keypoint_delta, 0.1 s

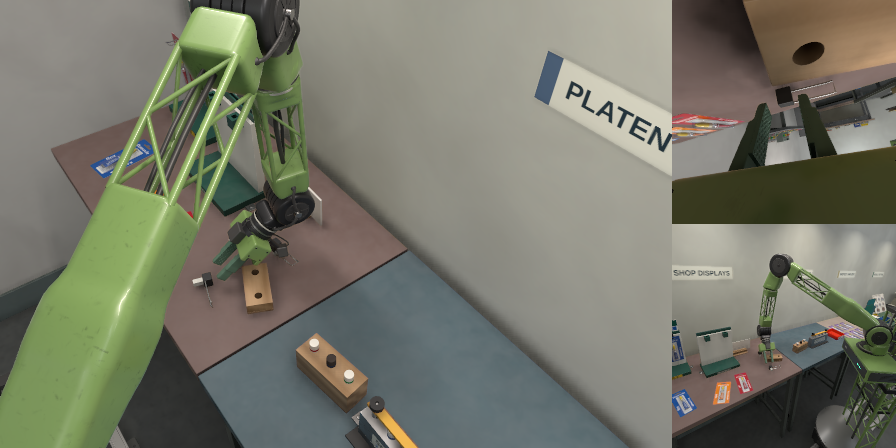R -249 991 816, -67 71 -24, 33 -1 -94, 36. Base. Camera 1844, 1 72 70, 100 -1 0

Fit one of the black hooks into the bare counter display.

R494505498 B500500500
